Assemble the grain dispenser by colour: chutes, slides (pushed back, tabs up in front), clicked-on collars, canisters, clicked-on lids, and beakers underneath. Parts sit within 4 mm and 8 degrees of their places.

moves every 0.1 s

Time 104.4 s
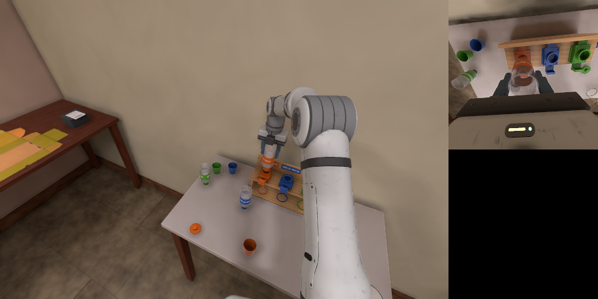C540 R547651417501600500589499455051e544556332

R500503500500499500500
R500506500
R500508500500499500500
R500508500
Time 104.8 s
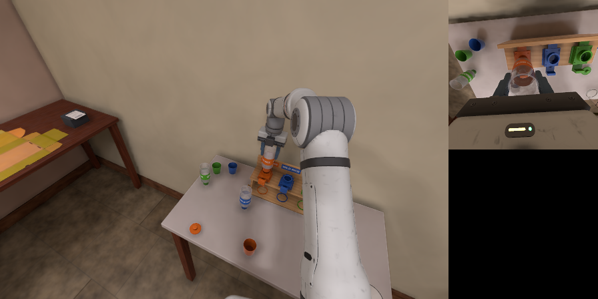C540 R547654417501600500590499456051e544557332

R500510499
R500511499
R500510499
R500507500
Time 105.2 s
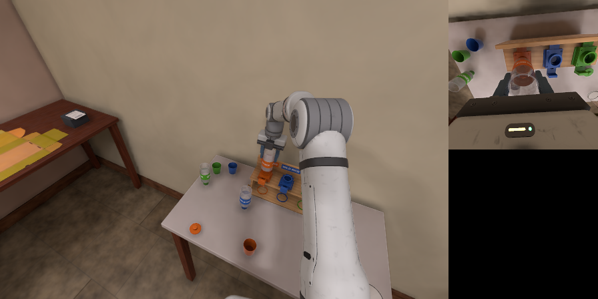C540 R547658417501600500590499456051e544558334

hold
hold
R500501500500500500513
hold
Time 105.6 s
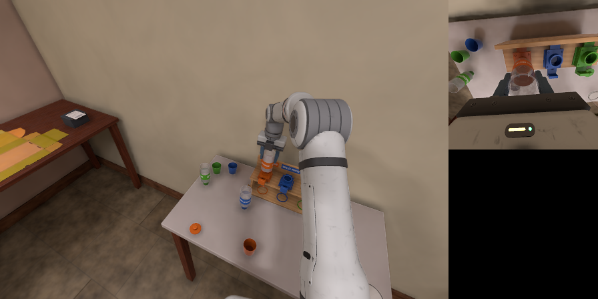C540 R547659417501600500590499456055e544558334

hold
hold
hold
hold
R500492500
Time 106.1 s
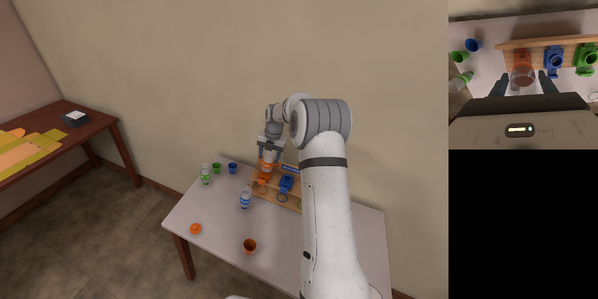C540 R547659417501600500590499456064e544559334

R500484500
R500473500
R499469499
R494471495
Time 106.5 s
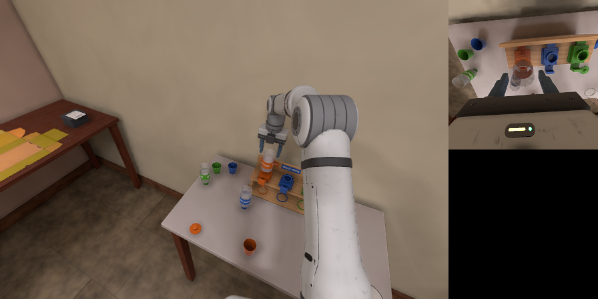C540 R547648417501600500590499456064e544555331

R487480488500500500509
R476492478
R467504469
R463517466
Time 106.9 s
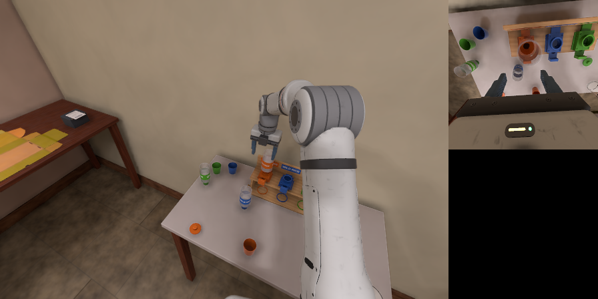C540 R536646407501600500590499456073e540548325

R464527467
R470536472499501501500
R475542476
R482546483
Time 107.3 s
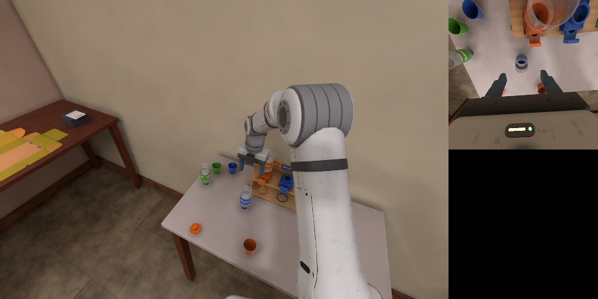C540 R526659397500600500589499455073e534547323

R487545488
R493536494
R497526497
R500515499
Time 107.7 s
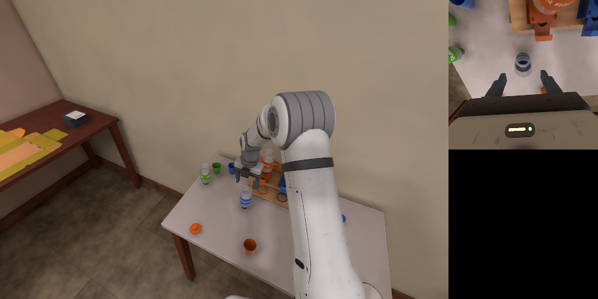C540 R522675394500600499589500455073e532552328

R500508499
hold
hold
hold
R500505500
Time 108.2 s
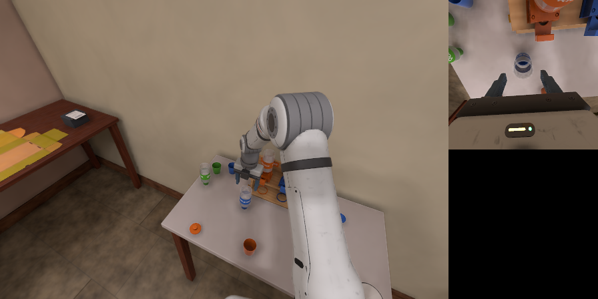C540 R522677394500600500589500455073e532553329

R500512500
R500522500
R500528500
R500530500
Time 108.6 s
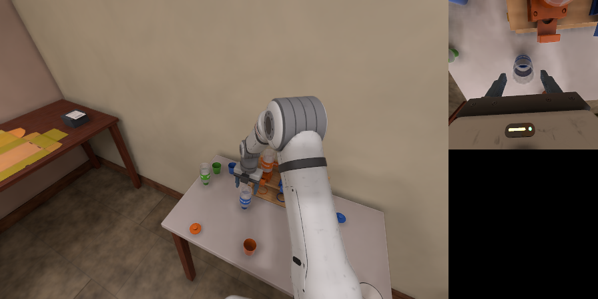C540 R522684394500600499589500455073e531557332

R500527500
R500520500
R500513499
R500506500
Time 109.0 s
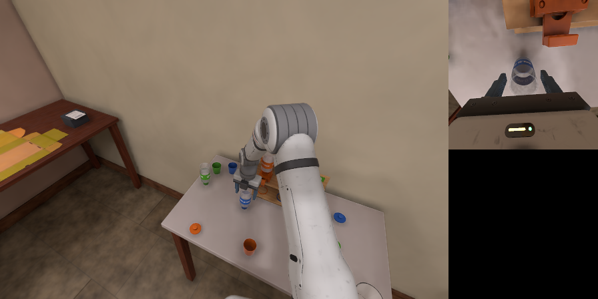C540 R522693394500600499589500455073e531563336

hold
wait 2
R500499499500500500475
hold
hold
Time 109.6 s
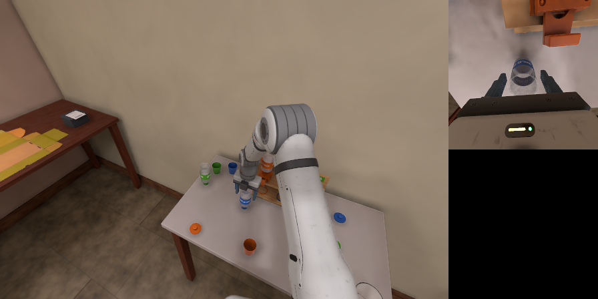C540 R522694394500600499589500455071e530563337

R500500500
hold
hold
R501497500
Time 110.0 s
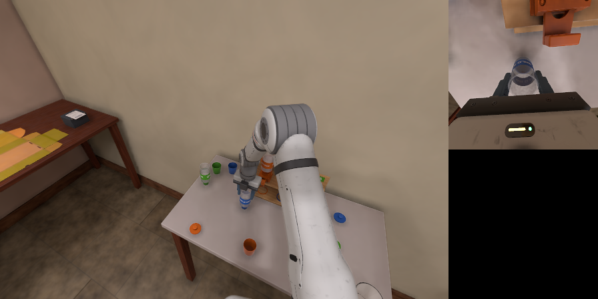C540 R522694394500600499589500455051e531563337

R501491500
R500483498501500500496
R499476495
R502467493500500500500
